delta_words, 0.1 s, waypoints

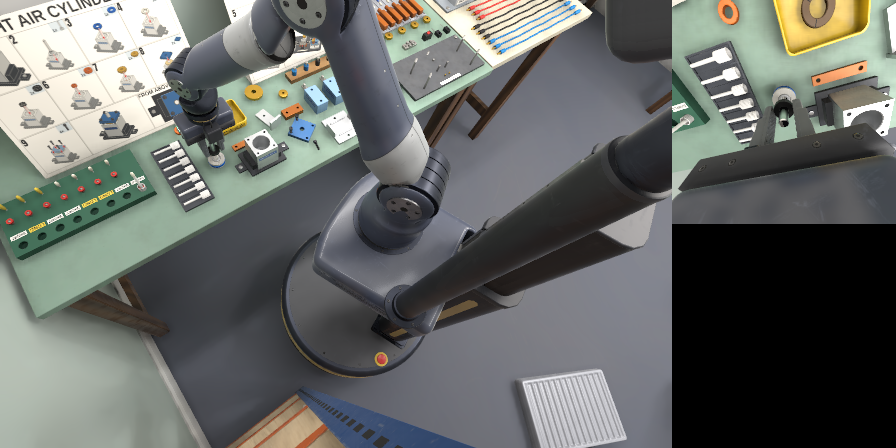R -189 746 495, -1 100 0, 81 1 59, 27. Base. Camera 1608, 12 91 39, 99 -13 0

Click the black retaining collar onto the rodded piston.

R down 29 tipaway 0 close 27 B500500500
